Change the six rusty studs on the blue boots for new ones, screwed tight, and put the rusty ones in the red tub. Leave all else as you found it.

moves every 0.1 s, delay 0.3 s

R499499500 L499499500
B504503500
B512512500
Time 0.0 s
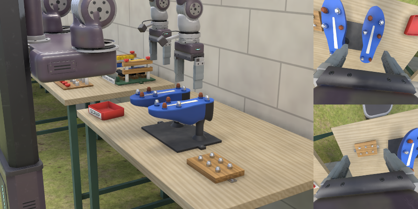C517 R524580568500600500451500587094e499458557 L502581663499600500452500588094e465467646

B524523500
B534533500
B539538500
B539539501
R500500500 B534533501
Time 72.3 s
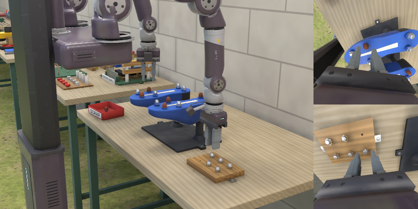C517 R548644592500600500451500587030e536517588 L491603674499600501600501498030e465481666

R499510500 L498511500
R499506500 L498507500
R499504500 L498504500
L499502500
hold
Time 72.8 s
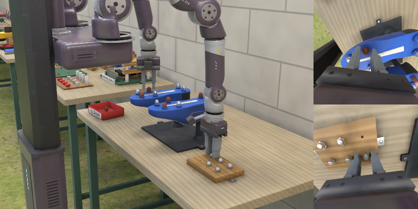C517 R548651591499600500451500587030e536525588 L491611674499600500600501498030e469488667

hold
R498499500500500500482 L499499500500500500470
hold
R499499500 L499499500
hold
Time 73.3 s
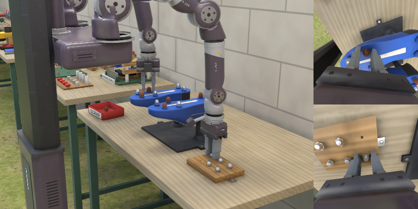C517 R548653591500600500451500587029e536526588 L490613674499600500600501498030e469489667

hold
hold
R499495500 L498499500500477500500
R499490500 L498499500499453500500
R499484500 L498499500499441500500e499500500
R498479500 L498499500500440500500
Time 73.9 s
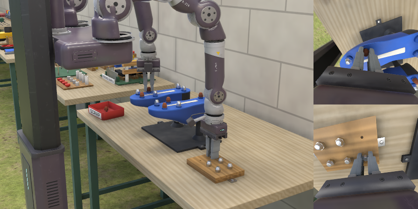C517 R548653591499600500451500587016e536526588 L491613674500600501600500498016e469489667

R499475500 L498499500500440500500
R498472501 L498499500500440500500
R498471501 L498499500500441500500e498500499
R498470501 L498499500500441500500
R497470502 L498499500500441499500
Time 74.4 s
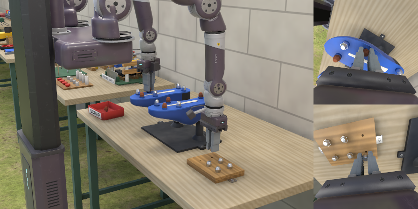C517 R548644591500600500451500587016e536518588 L491613674499600500559500581016e469489667

R497471503 L498499500500441499500
R496471503 L498499500500440500500
R496471503 L498500500500440500500
R495471504 L498500500500441499500
R494471506 L498500500500440499500e497501500
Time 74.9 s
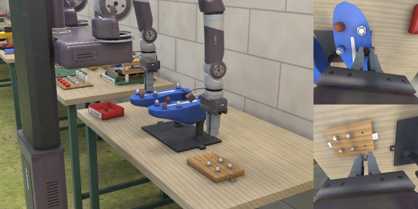C517 R547629592500600500451500587016e535503588 L491613674499600500458499591016e469489667

R493472508 L498500500500440500500
R492473509 L498500500500440500500
R491474511 L498500500500441499500
R489476513 L498500500500441499500
R487480516 L498500500500441500500
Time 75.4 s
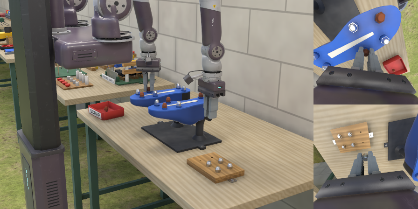C517 R545615595500600500451500587016e530489590 L491613674499600500400499507016e468490667

R485485518 L498500500500441500500
R485490518 L498500500500440499500e497502499
R487495514 L498500500500444500500
R492498508 L498500500500464500500
hold
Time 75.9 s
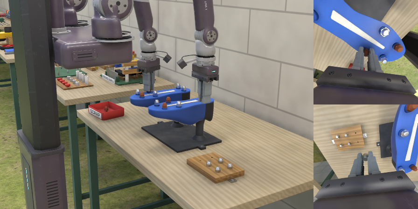C517 R540604602500600500451500587016e523478594 L491613674499600500446500416016e468490667

hold
hold
R499499500503485500500 L498500500500500500510
R499499501505470501500 L498500500500504500509
R499499500504463500500 L499499500500524500500
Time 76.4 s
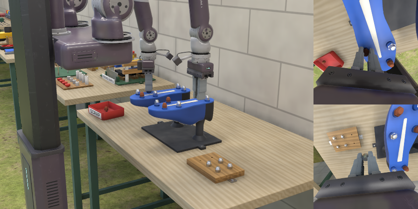C517 R537603606499600500451500587016e520477597 L491613674499600500496500400016e468490667

R499499500502462499500 L500499500500547500500
R499499500501462498500 L500499500500559500500
R499499500501462498500 L500499501500561500500
R499499500500463498500 L499499501500561500500
R499499500500463498500 L499500500500561500500
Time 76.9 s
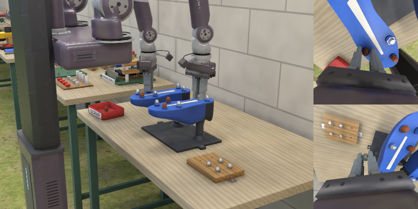C517 R537603606498600504417496555016e519478594 L490613674499600500464499407025e468490667

R499500500501462499500 L499500500500561500500
R499499499501462499500 L499499500500561500500
R499499499501463498500 L499499499500560500500
R499499500501463498500 L499499499500560500500
R499499500501463498500 L499499500500561500500
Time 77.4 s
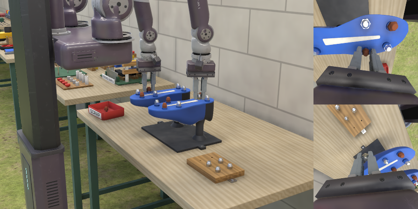C517 R537603606498600504400498491016e517479594 L491613674499600500401499489025e469490667

R499499500501462498500 L499499500500561500500
R499499500501462498500 L499500500500561500500
R499499500501463498500 L499500500500561500500
R499499499501463498500 L499499500500561500500
R499499499500463498500 L499499500500561500500
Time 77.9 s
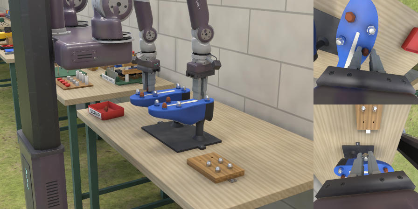C517 R537603606498600504428501431016e515480593 L491613674499600500444500583025e470489667

R499499499498463498500 L499499499500561500500
R499500500496465497500 L499499499501561500500
R499500500497478498500 L499499500501560500500
R499499500499491499500 L499500500500561500500
L498500500500561500500
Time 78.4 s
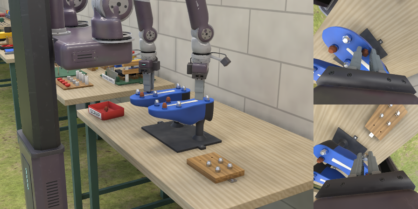C517 R537603606499600503487502401016e513480592 L491613674500600500548501588025e470489668

L499499500500561500500
L499499500500560500500
L499499500500556500475
L499499500500537500500
hold
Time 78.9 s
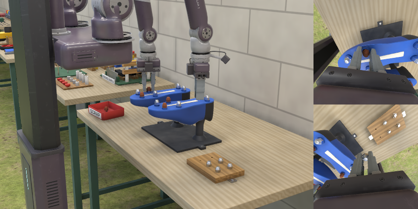C517 R537603606500600500508500400016e513480594 L491613674499600500600501498025e471489668

hold
hold
L498500500500500500500
L498500500500496500500
L498500500500476500500
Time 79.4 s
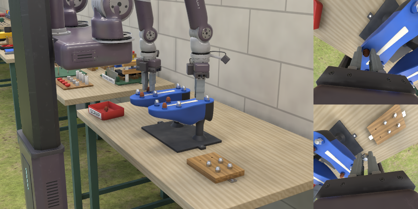C517 R537603606500600500507500400016e513480594 L491613674499600500585500447016e472488668

L498500500500454500500
L498500499500441500500
L498500499500439500500
L498500499500439500500
L499500499500440500500
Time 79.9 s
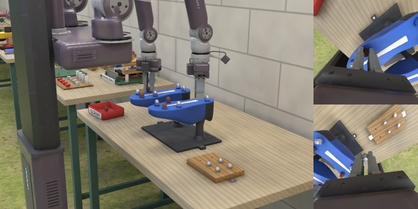C517 R537603606500600500507500400016e513480594 L491613674499600500599501487016e472488668

L499500500500440500500
L499500500500439500500
L500500500500439500500
L500500500500439500500
L500500500500439499500
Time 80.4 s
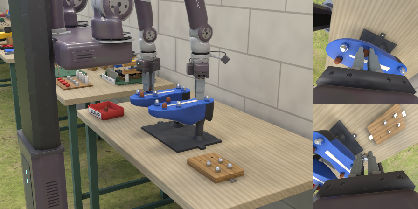C517 R537603606500600500507500400016e513480594 L490613674499600500566501575016e472488668

L500500501500439499500
L500500501500439500500
L500500501500439500500
L500500502500439499500
L500500502501439499500
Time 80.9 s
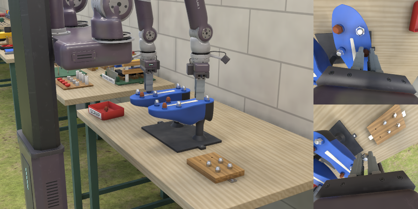C517 R537603606500600500507500400016e513480594 L490613674499600500464500593016e472488668

L499500502501439500500
L499500502500439500500
L499500502500439499500
L498500502501439499500
R498499500 L498500502501440500500
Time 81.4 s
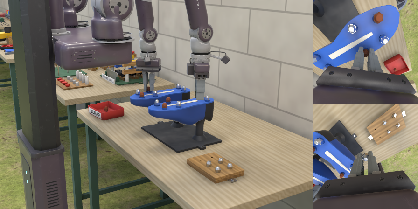C517 R537603606500600500507500400016e513480594 L491613673499600500401499510016e473488668

L498500502500439500500
L498500502500439500500
L497500502501443500500
L497500501501463500500
hold
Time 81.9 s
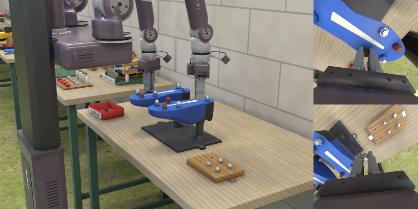C517 R537603606500600500507500400016e513480594 L491613673499600500445499416016e473488668

L497500501500497500500
hold
hold
hold
hold
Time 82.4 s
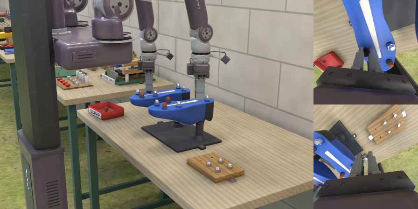C517 R537603606500600500507500400016e513480594 L491613674499600500497500400016e473488668

R498499501
hold
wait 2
L498499500500500500500
hold
hold
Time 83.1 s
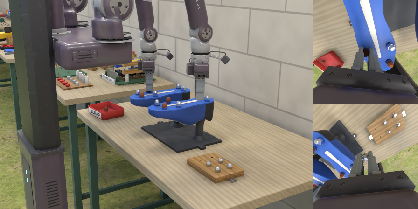C517 R537603606500600500507500400016e513480594 L491613674499600500497500400016e473488668

hold
L498499500500501500510
L498499500500501500509
hold
hold
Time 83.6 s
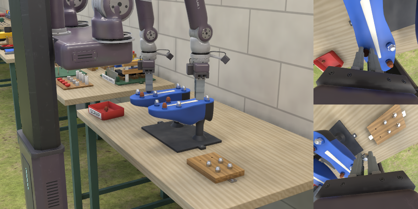C517 R537603606500600500507500400016e513480594 L491613674499600500498500400018e473488668

R499499500 L500500500500510499500
L499500500499532499500
L498500501499551499500
L498500501499559499500
L498500500500561499500
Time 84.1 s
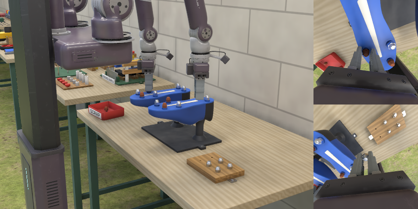C517 R537603606500600500507500400016e513480594 L491613674500600500487500401025e473488668

L499499499500561499500
L499499499500561499500
L499499500500561499500
L499499500501561499500
L499499500501560499500
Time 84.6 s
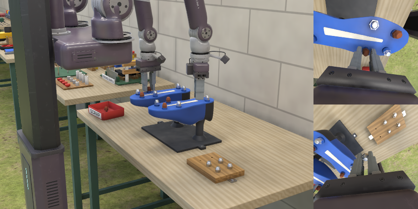C517 R537603606500600500507500400016e513480594 L491613674500600498407499463025e471489669

Re501500500 L499500500500561499500e494503498
L499500500500561499500
L499499500500561499500
L499499499501560499500
L499499499501560499500
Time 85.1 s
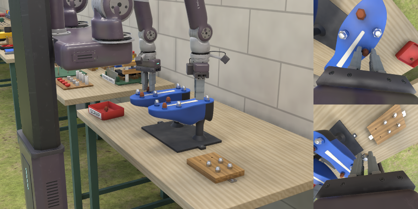C517 R537603606500600500507500400016e513480594 L491613674500600498425501566025e469490668

L500499500501561499500
L499499500500561499500
L499500500500560499500
L499500500500560499500
L499499500501561499500
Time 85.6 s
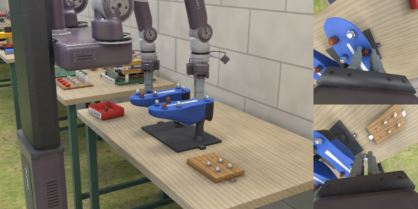C517 R537603606500600500507500400016e513480594 L491613674500600498523502597025e467490667

L499499499501561499500
L499499499501561499500
L499499500501560499500
L499499500501561500500
L499500500502552500475
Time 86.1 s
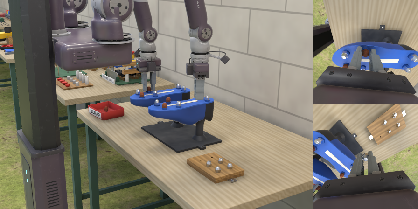C517 R537603606500600500507500400016e513480594 L491613674500600498597501524025e466491667

L499500500501529500500
hold
L498499499500501500500
L498499499501491500500
L498499499501468500500
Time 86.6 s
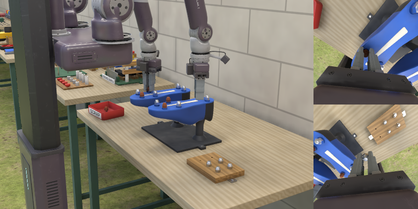C517 R537603606500600500507500400016e513480594 L491613674499600500585501447016e466491666

L498499499502448500500
L498499499501440500500
L498499499501439499500
L499499499500438499500
L499499499500438498500
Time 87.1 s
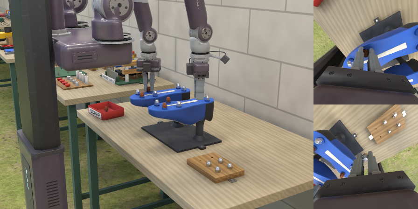C517 R537603606500600500507500400016e513480594 L491613674499600502600501493016e466491666

L499499499501438498500
L500499499501439498500
L500499500500439498500e502500501
L500499500500440498500
L500499500501439498500
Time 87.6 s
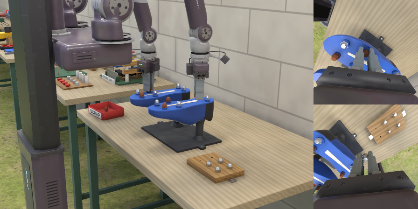C517 R536603606500600500507500400016e513480594 L490613674498600502551499586016e465491665

L500499501501439498500
L500499501501439498500
Re499500500 L500499501501439498500e504499501
L500500502501440498500
L500500502501440498500
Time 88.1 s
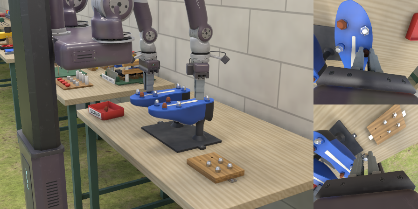C517 R537603606500600500507500400016e513480594 L490613674498600501447498585016e466491665

L499500502501439498500
L499500502501439498500
Re499500500 L499500502501439499500e501499500
L498500502501439499500
L498500502501439498500
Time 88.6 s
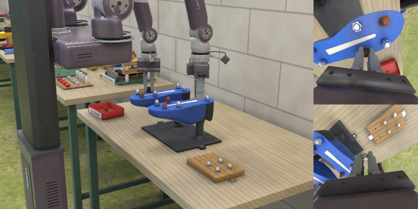C517 R537603606500600500507500400016e513480594 L491613673499600501400499493016e466491665

L497500502501439498500
L497500502500440499500
L497500502499448499500
L497500501500470499500
hold
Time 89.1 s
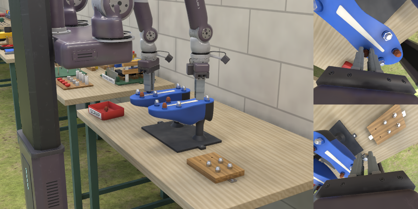C517 R537603606500600500507500400016e513480594 L491613674499600501460500408016e466491666

L497500501500499500500
hold
hold
L499499500500500500500
hold
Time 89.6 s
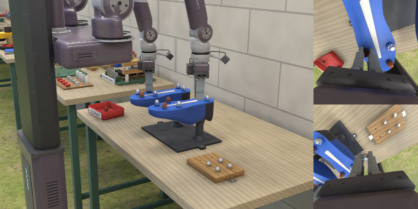C517 R537603606500600500507500400016e513480594 L491613674500600500497500400016e465491666

hold
hold
L499499500500500500500
hold
hold
hold
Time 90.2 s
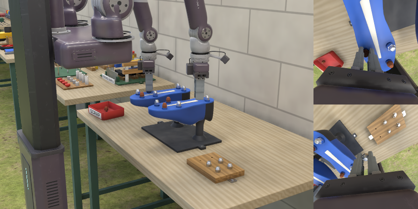C517 R537603606500600500507500400016e513480594 L491613674499600500497500400016e466491666

L499499500500500500510
L499499500500500500509
L499499500500503500500
L498500500500523500500
L497500500500546500500
L497500500500558500500
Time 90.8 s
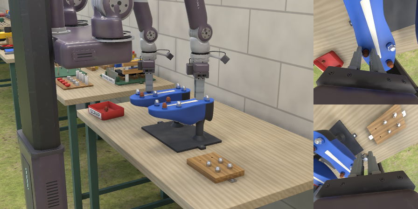C517 R537603606500600500507500400016e513480594 L491613674499600500497500400025e466491666

L498499500500561500500
L499499500500561500500
L499499500500561500500
L499500500500561500500
L499500499500560500500e499500499
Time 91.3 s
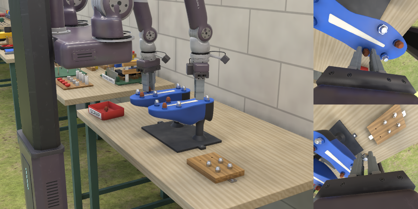C517 R537603606500600500507500400016e513480594 L491613674499600500422499437025e466491666

L499499499500560500500
L499499500500561500500
L499499500500561500500
L499500500500560500500
L499499500500560500500
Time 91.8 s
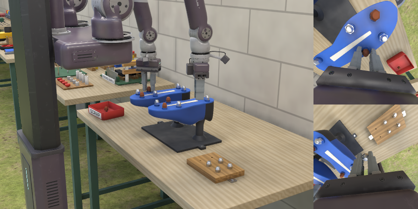C517 R537603606500600500507500400016e513480594 L491613674499600500408500540025e466491666

L499499500501560500500
Re501500500 L499499499501561500500e498501499
L498500499500561500500
L499499500500561500500
L499499500500561500500
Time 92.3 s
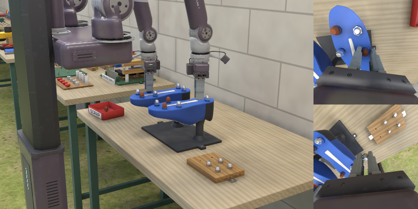C517 R537603606500600500507500400016e513480594 L491613674500600500503500600025e466490666

L499499500501561500500
L499500500501561500500
L499499499500561500500
L499499499500561501500
L499499500500560500500
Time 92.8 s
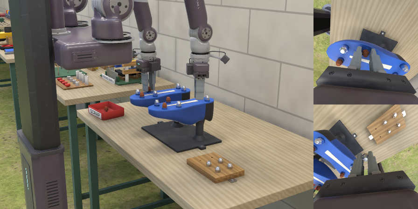C517 R537603606500600500507500400016e513480594 L491613674500600500585500552025e467490666

L499500500500558500475
L499500500500538500500
L498499500500516500500
hold
L498499500500498500500
